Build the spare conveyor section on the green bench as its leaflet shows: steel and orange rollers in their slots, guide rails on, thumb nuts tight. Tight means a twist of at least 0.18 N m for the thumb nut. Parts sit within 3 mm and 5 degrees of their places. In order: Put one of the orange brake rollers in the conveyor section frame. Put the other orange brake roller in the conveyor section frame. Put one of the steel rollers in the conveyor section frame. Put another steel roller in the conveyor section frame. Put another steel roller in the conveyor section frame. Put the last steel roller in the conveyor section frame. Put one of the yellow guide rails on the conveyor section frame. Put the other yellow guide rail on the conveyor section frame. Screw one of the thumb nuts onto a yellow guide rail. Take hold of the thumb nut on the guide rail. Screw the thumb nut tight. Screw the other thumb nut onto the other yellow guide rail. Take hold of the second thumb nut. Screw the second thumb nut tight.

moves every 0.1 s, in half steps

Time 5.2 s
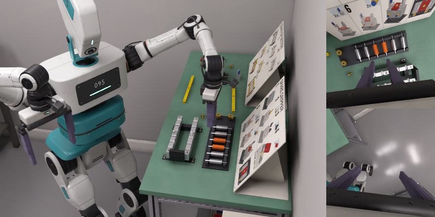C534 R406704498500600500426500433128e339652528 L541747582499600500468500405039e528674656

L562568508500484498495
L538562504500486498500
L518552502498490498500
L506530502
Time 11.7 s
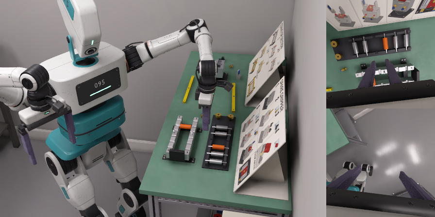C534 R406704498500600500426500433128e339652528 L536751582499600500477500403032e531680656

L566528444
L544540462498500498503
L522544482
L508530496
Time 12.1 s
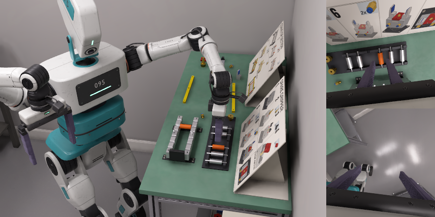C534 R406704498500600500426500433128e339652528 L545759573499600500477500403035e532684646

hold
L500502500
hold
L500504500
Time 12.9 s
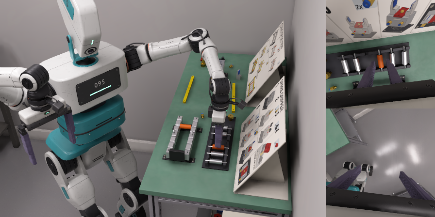C534 R406704498500600500426500433128e339652528 L545765573500600500477500403035e532685646

L500536500
L500528500
L500516500502500498500
hold
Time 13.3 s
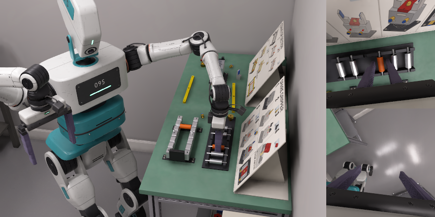C534 R406704498500600500426500433128e339652528 L545772573500600500477500403035e533688645

L500500500500500500500
L500500500498500500465
hold
L500500500500500500500
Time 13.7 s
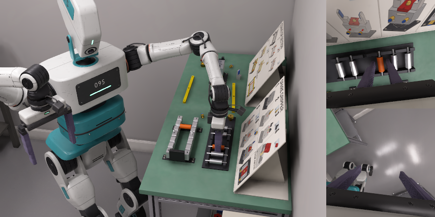C534 R406704498500600500426500433128e339652528 L545772573501600500477500403035e533688645

hold
L500500500
hold
hold
hold
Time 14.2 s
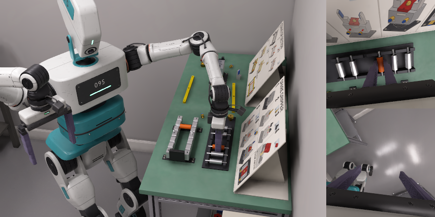C534 R406704498500600500426500433128e339652528 L545772573501600500477500403018e533688645

L498468500
L494436498
L476418494
L454420490e486458496
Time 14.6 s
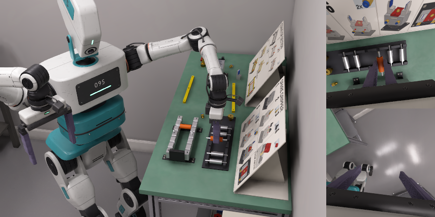C534 R406704498500600500426500433128e339652528 L542758572501600500477500403018e532684646

L430440484e484460488
L410464480
L402484478
L398498476
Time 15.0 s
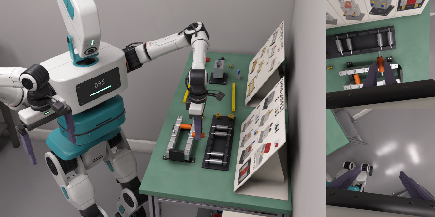C534 R406704498500600500426500433128e339652528 L525752568501600500477500403018e528677643

L400508476
L408518480e484488460
L438534486e490498468
L470544492e500510480
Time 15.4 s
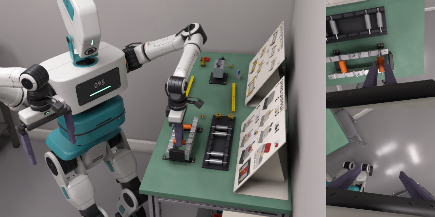C534 R406704497500600500426500433128e339652528 L505757564501600500477501403018e526674635

L490532498
hold
hold
hold
hold
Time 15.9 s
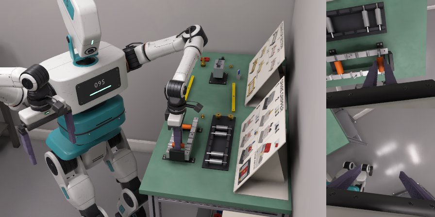C534 R406704498500600500426500433128e339652528 L505760564501600500477500403018e526676634

hold
hold
L502500498
hold
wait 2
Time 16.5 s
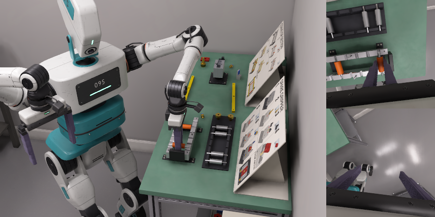C534 R406704498500600500426500433128e339652528 L505760564501600500477500403018e526676634

L500510502
L498522504500500502500
L498526502
L500522500500500500510
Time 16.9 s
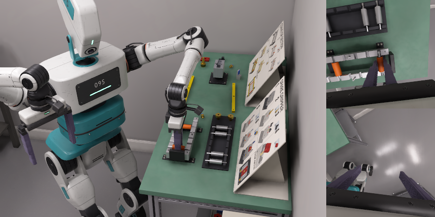C534 R406704498500600500426500433128e339652528 L505763564500600500477500403018e527678633

L500512500
hold
hold
hold
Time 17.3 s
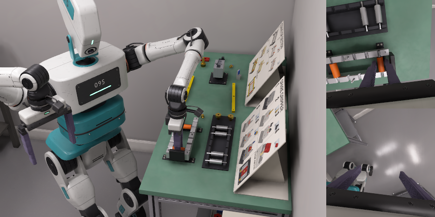C534 R406704498500600500426500433128e339652528 L505765564500600500477500403028e527678633

hold
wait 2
L502472500
L506444504
L526438522
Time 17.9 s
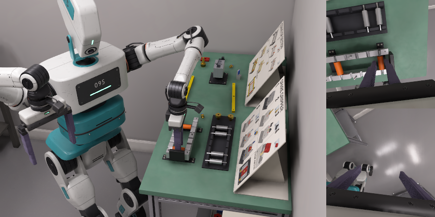C534 R406704497500600500426500433128e339652528 L505759564500600500477500403028e527676635

L550450542500500500503e506486558
L564468556e510496570
L570486562e514510572
L574496564e514518570
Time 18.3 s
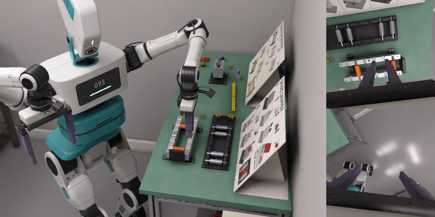C534 R406704498500600500426500433128e339652528 L516751574500600499477499403031e529676650

L576500564e510520568
L576500564e506522564
L574500564e502522560
L574500564e500522556
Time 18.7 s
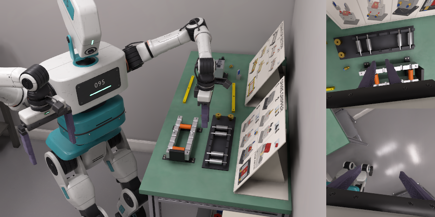C534 R406704498500600500425500433128e339652528 L535751590500600499477499403031e531681665

L574502564502498500503e498522550
L572514560e498522544
L564528554
L542538536
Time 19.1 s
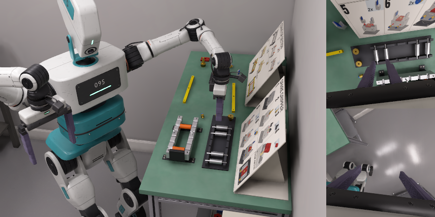C534 R406704498500600500426500433128e339652528 L551754603499600500478500403034e530686675

L518542516
L506528504
hold
L500500500
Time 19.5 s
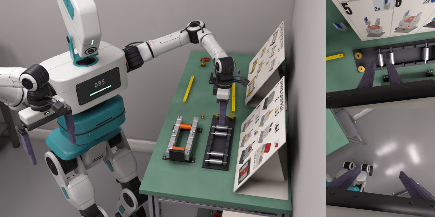C534 R406704498500600500426500433128e339652528 L553760605499600500478500403034e531689677

hold
hold
hold
L498500500
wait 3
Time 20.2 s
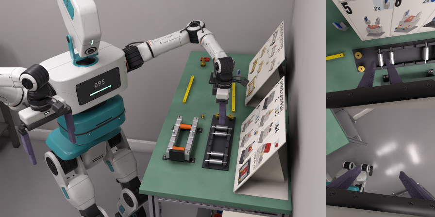C534 R406704498500600500426500433128e339652528 L553760605500600500478500403034e531689677

L500518500500502500500
L500534500
L500540500
L502536500
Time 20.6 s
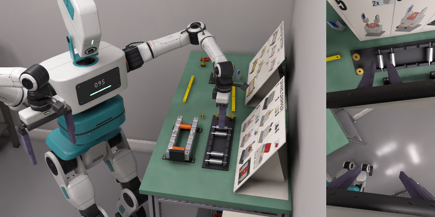C534 R406704498500600500426500433128e339652528 L553765605500600500477500403034e531691676

L502534500
L500530500e502518504
L498516500498500498500
L500504500
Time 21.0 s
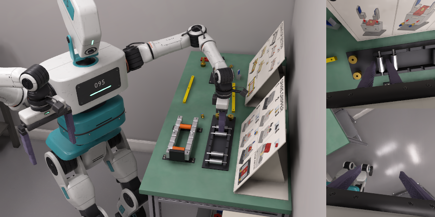C534 R406704498500600500425500433128e339652528 L553772605500600500477500403034e532694677

hold
L500500500500500500466
hold
hold
hold
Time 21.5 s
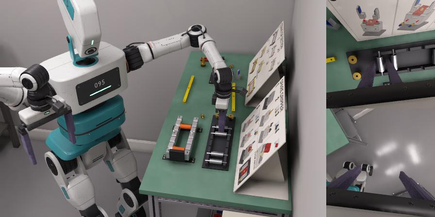C534 R406704498500600500426500433128e339652528 L553772605501600500477500403034e532694677

hold
hold
hold
hold
L500472500
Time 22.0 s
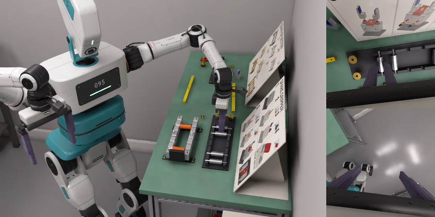C534 R406704498500600500426500433128e339652528 L553772605500600500477500403018e532694677

L496442500
L480422502
L460420506
L436438508
